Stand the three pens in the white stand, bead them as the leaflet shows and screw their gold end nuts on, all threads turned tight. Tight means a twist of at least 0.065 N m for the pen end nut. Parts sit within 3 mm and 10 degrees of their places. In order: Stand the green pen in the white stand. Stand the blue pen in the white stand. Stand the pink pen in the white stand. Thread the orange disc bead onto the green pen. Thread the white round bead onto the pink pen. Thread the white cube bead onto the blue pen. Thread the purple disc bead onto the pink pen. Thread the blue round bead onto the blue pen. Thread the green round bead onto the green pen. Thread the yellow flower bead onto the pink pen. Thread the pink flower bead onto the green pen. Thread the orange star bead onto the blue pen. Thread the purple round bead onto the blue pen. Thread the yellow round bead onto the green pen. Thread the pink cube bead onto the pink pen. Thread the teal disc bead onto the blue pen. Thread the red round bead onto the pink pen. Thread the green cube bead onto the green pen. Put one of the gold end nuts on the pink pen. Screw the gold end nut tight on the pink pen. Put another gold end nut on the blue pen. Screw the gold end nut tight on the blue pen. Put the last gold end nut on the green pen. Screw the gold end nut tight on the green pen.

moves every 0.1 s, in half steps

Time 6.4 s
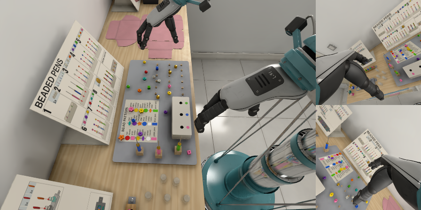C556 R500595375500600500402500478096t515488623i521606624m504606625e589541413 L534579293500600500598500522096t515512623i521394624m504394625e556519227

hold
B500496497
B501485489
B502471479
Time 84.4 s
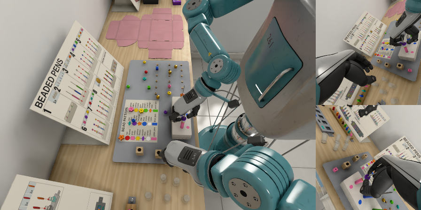C556 R520637324500600500405500469011t517527606i518563609m507544570e535588405 L512612278500600500585500447021t515471625i524436625m507435626e580552212

Rt500499500
hold
Rm499500501
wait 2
R500486500m500500501
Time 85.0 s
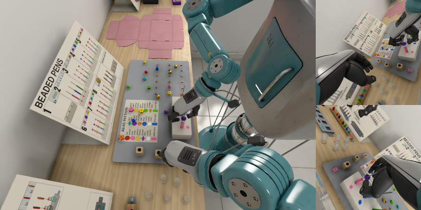C556 R520637324500600500405500469016t517525606i517568608m506543574e535588405 L512612278500600500585500447021t515471625i524436625m507435626e580552212

R500470500
R500446500
R498430501e482464496
R483428506t500502500i500498500m500500499
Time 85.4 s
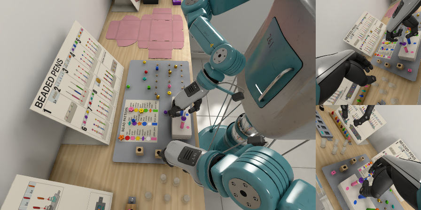C556 R520628324500600500405500469016t517525606i517568608m506543574e533583405 L512612278500600500585500447021t515471625i524436625m507435626e580552212

R465442515t500501500i500499500m500501500
R442472522t500501500i500499500m500500499
R421502526m500500501
R412534526
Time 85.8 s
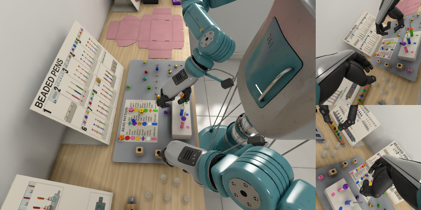C556 R511619328500600500405500469014t517527606i517567608m506544574e531578410 L512612278500600500585501447021t515471625i524436625m507435626e580552212

R409554523e504506521
R412570522e505512511
R416576520e509518500
R422584519e511524490
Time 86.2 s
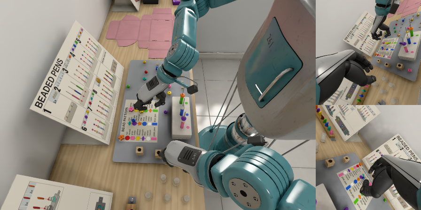C556 R490633333500600501405501469014t517527606i517567608m506543575e532580412 L512612278500600500585501447021t515471625i524436625m507435626e580552212

R427584514
R433584514
R443576511
R460558509
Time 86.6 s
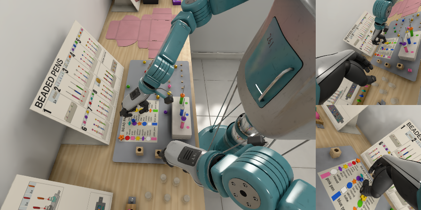C556 R476650336500600501405501469014t517527606i517567608m506543575e534585406 L512612278500600500585500447021t515471625i524436625m507435626e580552212

R476536505
R489518501
hold
hold
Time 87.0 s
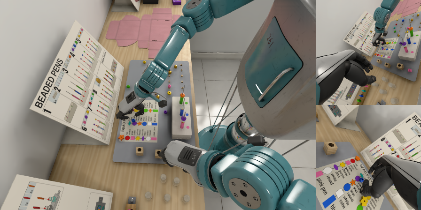C556 R472654337500600500405500469014t517527606i517567608m506543575e535587403 L512612278500600500585500447021t515471625i524436625m507435626e580552212

hold
R502510499
R502520499500502500500
R502532499
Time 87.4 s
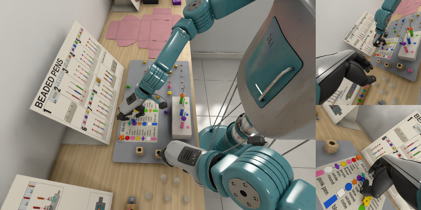C556 R472657337500600500405500470014t517527606i517567608m506543575e536588402 L512612278500600500585500447021t515471625i524436625m507435626e580552212

R500538500
R500532500
R500522500
hold
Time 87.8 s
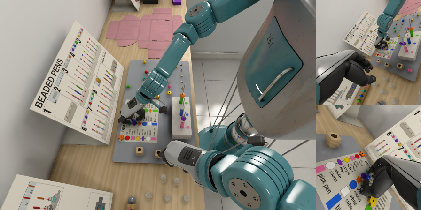C556 R472663337500600500405500470014t517527606i517567608m506543575e537590399 L512612278500600500585500447021t515471625i524436625m507435626e580552212

R500504500
R500500500
Rt501505500i501495500
hold
Rt500504500i500495500
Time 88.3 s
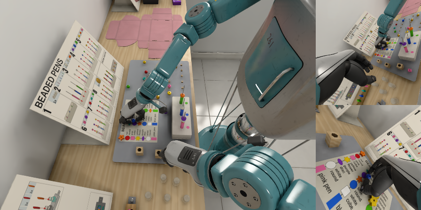C556 R473663337500600500405500470009t518530606i518564608m506543575e538591399 L512612278500600500585500447021t515471625i524436625m507435626e580552212

Rt500502500i500495500
Ri501495500
Rt500502500i501495500
Rt500499499i500499499
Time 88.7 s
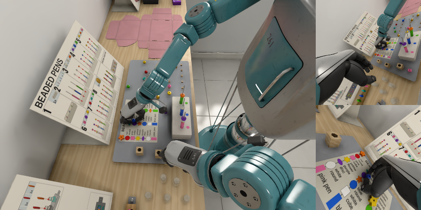C556 R472663337500600500405500470005t518532607i519559608m506543575e538591399 L512612278500600500585500447021t515471625i524436625m507435626e580552212

Rm500500498
Rm500500497
Rt500502500i500498500
Rm500500498
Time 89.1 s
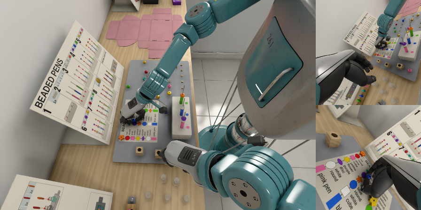C556 R472663337500600500405500470005t518531606i518559608m506543572e538591399 L512612278500600500585500447021t515471625i524436625m507435626e580552212

hold
Rm500500499
R500498500m500500499
R500490500
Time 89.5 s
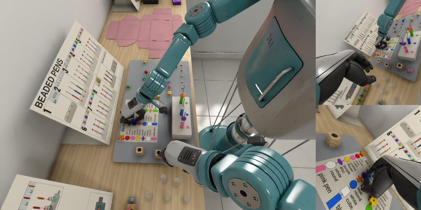C556 R473663337500600500405500470005t518532606i518559608m506543571e538591399 L512612278500600500585500447021t515471625i524436625m507435626e580552212

R502476499e489486514
R510456497
R523440497
R542424499
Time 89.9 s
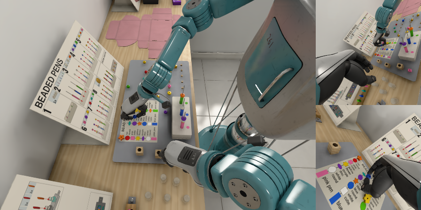C556 R476653336499600500405499470005t518532606i518559608m506543570e535587405 L512612278500600500585501447021t515471625i524436625m507435626e580552212

R558416500
R568418502e490474547
R575424503e493474539
R581428502e496478531
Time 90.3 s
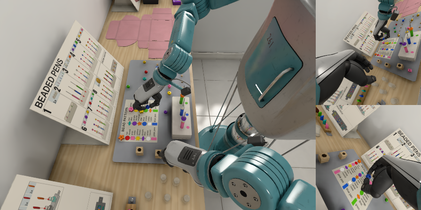C556 R491636337499600500405499470004t518532606i518559608m506543570e533583415 L512612278500600500585501447021t515471625i524436625m507435626e580552212

R586432502e496484524
R589438502e497488517
R591444503e496490509
R589454504e496494502
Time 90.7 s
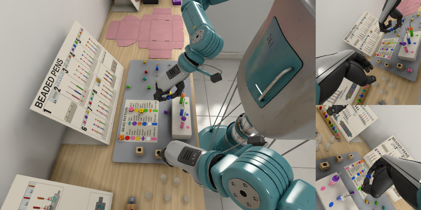C556 R507624337499600500405499470004t518532606i518559608m506543570e533580419 L512612278500600500585500447021t515471625i524436625m507435626e580552212

R583468505e498500496
R562480503
R540492500
R520498499
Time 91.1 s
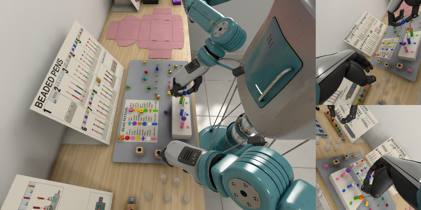C556 R521619338499600500405499470004t518532606i518559608m506543570e533580418 L512612278500600500585501447021t515471625i524436625m507435626e580552212

hold
hold
hold
R498512501
R498522501
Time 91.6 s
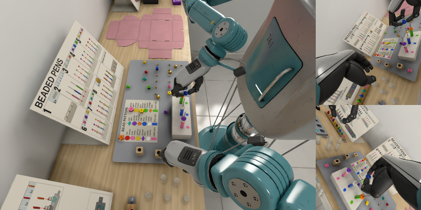C556 R521619338500600500405500470004t518532606i518559608m506543570e533581418 L512612278500600500585500447021t515471625i524436625m507435626e580552212

R498528501
R500528500
R500528500
R500530500
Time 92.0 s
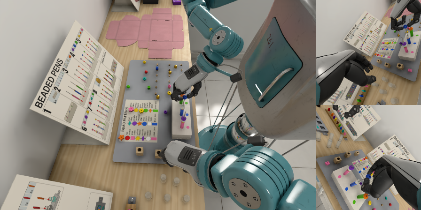C556 R521626338500600500405500470004t518532606i518559608m506543570e534584418 L512612278500600500585500447021t515471625i524436625m507435626e580552212

R500538500
R500546500
R500544500e509512504
R500534500
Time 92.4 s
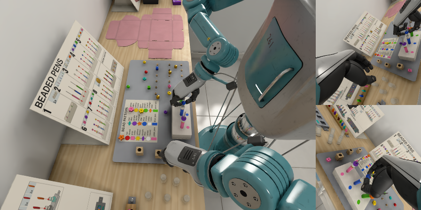C556 R521635338500600500405500470004t518532606i518559608m506543570e537587419 L512612278500600500585500447021t515471625i524436625m507435626e580552212

R500516500i500499500
Rt500499500i500501500
R500500500t500498500i500502500
Rt500497501i500502500
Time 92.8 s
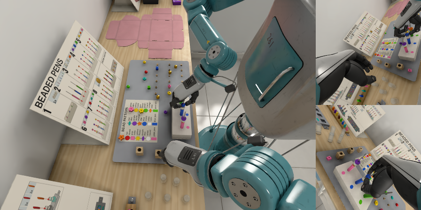C556 R521637338500600500405500470005t518532606i518560609m506543570e537588419 L512612278500600500585500447021t515471625i524436625m507435626e580552212

Rt500497500i500503500
Rt500495501i499506500m500500501
Rt500497499i499505499m500500502
Rm500500503
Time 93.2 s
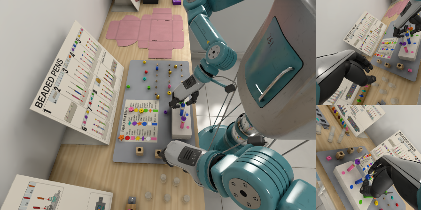C556 R521637338500600500405500470012t518527607i518565609m506543571e537588419 L512612278500600500585500447021t515471625i524436625m507435626e580552212

hold
Rm500500502
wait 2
R500488500
R500472500
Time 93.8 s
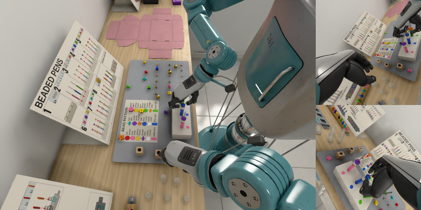C556 R521636338500600500405500470014t518526606i517567608m506543574e537588419 L512612278500600500585500447021t515471625i524436625m507435626e580552212

R500448500
R498430501
R487426506500494500500e480460510
R472434516499490498500e484454526
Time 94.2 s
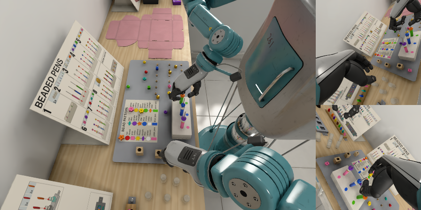C556 R520623339499600500405499468014t518526606i517567608m506543574e534582419 L512612278500600500585500447021t515471625i524436625m507435626e580552212

R450454534499486498500
R434478547500484500500
R423506557500482500500
R418528559500480500500
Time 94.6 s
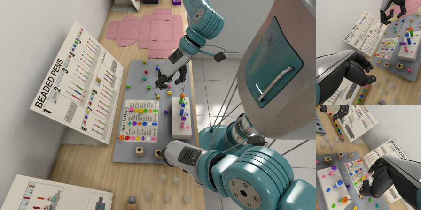C556 R507618347500600500409500458014t518526606i517567608m506543574e535575431 L512612278500600500585501447021t515471625i524436625m507435626e580552212

R421544560500478500500
R424554558500478500500
R426558557500480500500e516498532
R428560557498480501500e511498521
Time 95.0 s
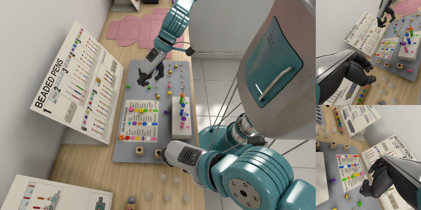C556 R493627358501600500416501445014t518526606i517567608m506543574e539575441 L512612278500600500585501447021t515471625i524436625m507435626e580552212

R429562556499480503500
R429566556501480502500
R430566553500478500500
R432564552498478501500
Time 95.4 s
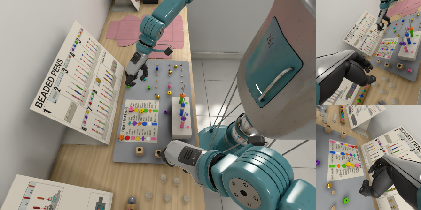C556 R476642371501600500427501432014t518526606i517567608m506543574e539576440 L512612278500600500585500447021t515471625i524436625m507435626e580552212

R437562552499480503500
R445554546501484502500
R460538531501488502500
R474524520501492502500
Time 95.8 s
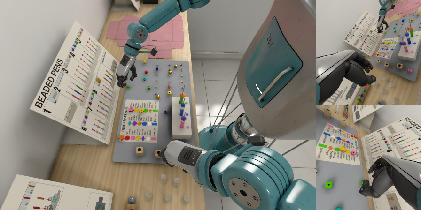C556 R464653380501600499435500424014t518526606i517567608m506543574e538582432 L512612278500600500585500447021t515471625i524436625m507435626e580552212

R488512511
hold
hold
hold
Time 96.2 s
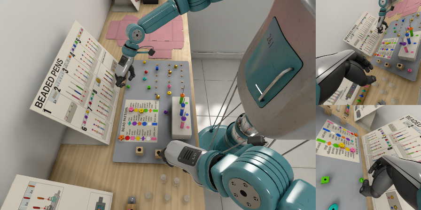C556 R463654382500600500437500423014t518526606i517567608m506543574e537583430 L512612278500600500585500447021t515471625i524436625m507435626e580552212

hold
hold
R498500501
R498498501
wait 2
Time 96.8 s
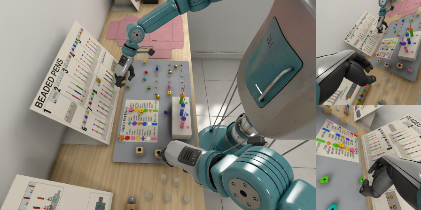C556 R462654382500600500437500423014t518526606i517567608m506543574e537582430 L512612278500600500585500447021t515471625i524436625m507435626e580552212

hold
R501510502
R501522502500498500500
R502534499
R504538498
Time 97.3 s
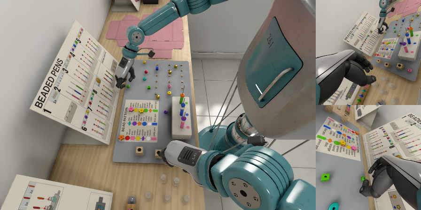C556 R463658382500600500437500422014t518526606i517567608m506543574e537585427 L512612278500600500585500447021t515471625i524436625m507435626e580552212

R502532499
R500524500
hold
R500504500
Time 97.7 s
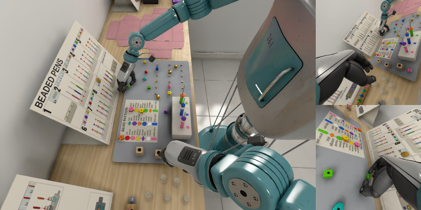C556 R463663382500600500437500422014t518526606i517567608m506543574e538587424 L512612278500600500585500447021t515471625i524436625m507435626e580552212

R500500500
Rt500505500i501495500
hold
Ri501495500
Ri500495500
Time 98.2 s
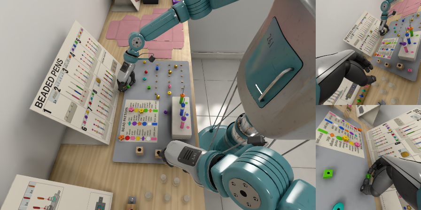C556 R463663382500600500437500422007t518531606i518563608m506543574e538587424 L512612278500600500585500447021t515471625i524436625m507435626e580552212

Rt500501500i500495500
Rt500502500i500495500
Rt500499500i500499499
Rm500500499
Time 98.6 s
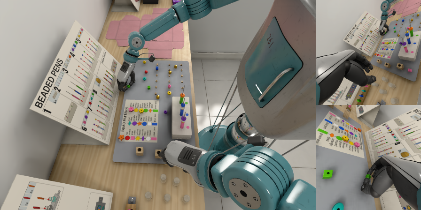C556 R463663382500600500437500422005t518531606i518559609m506543574e538587424 L512612278500600500585500447021t515471625i524436625m507435626e580552212

Rm500500498
Rt500502499i500498499m500500497
Ri500498500
hold
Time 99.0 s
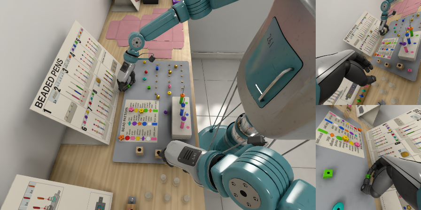C556 R463663382500600500437500422005t518531606i518559608m506543571e538587424 L512612278500600500585500447021t515471625i524436625m507435626e580552212

Rt500501500m500500499
R500498500
R500490500
R501476497
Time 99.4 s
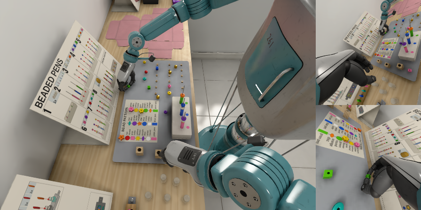C556 R463663382500600500437500422005t518532606i518559608m506543570e538587424 L512612278500600500585500447021t515471625i524436625m507435626e580552212

R510454493500502500500
R523438484500506500500e502458562
R545428473500508500500e506450569
R562426462500508500500e509452563
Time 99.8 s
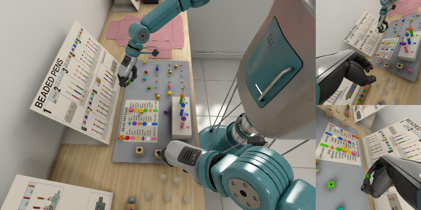C556 R468651379499600500435500424005t518532606i518559608m506543570e538579436 L512612278500600500585501447021t515471625i524436625m507435626e580552212

R572428457499508498500
R579434453499510498500
R584440453499510498500
R587446454499510498500
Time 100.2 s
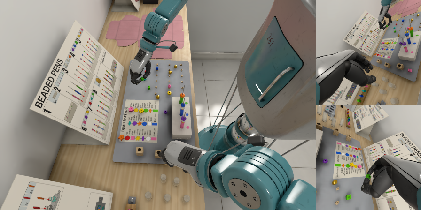C556 R484636369499600500430500429005t518532606i518559608m506543570e541573445 L512612278500600500585500447021t515471625i524436625m507435626e580552212

R588450453499508498500
R591452454499508498500
R592456456499508498500e496498496
R593460458499510498500e491502487
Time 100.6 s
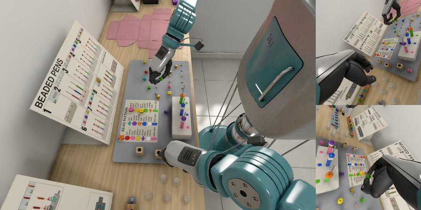C556 R503626360499600500425499434005t518532606i518559608m506543570e542573447 L512612278500600500585500447021t515471625i524436625m507435626e580552212

R588466460501508497500e487504479
R579470465501506497500e485504474
R559480475500506500500e487504478
R538488486500504500500e492504484
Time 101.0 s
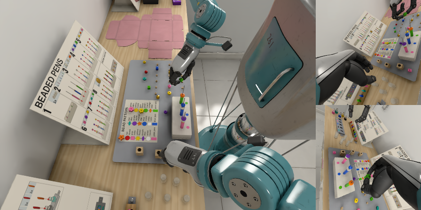C556 R519620353499600500422499438005t518532606i518559608m506543570e539574442 L512612278500600500585500447021t515471625i524436625m507435626e580552212

R517494494
hold
hold
hold
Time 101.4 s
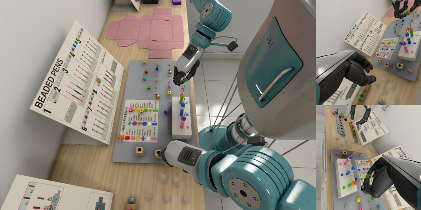C556 R522619352500600500421500438005t518532606i518559608m506543570e539574441 L512612278500600500585500447021t515471625i524436625m507435626e580552212

R500514500
R502526499
R502530499
R499526498
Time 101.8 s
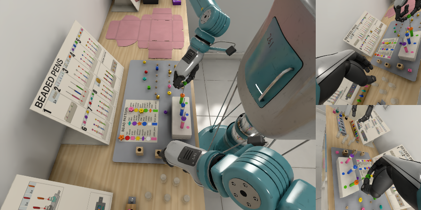C556 R522624352500600500421500438005t518532606i518559608m506543570e540577441 L512612278500600500585500447021t515471625i524436625m507435626e580552212

R500530500
R500534500
R500544500
R500550500
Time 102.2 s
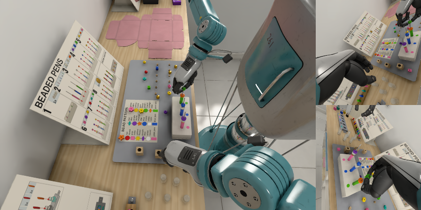C556 R522632352500600500421500438005t518532606i518559608m506543570e542581441 L512612278500600500585500447021t515471625i524436625m507435626e580552212

R500546500
R500534500
R500518500i500499500
R500506500t500499500i500501500
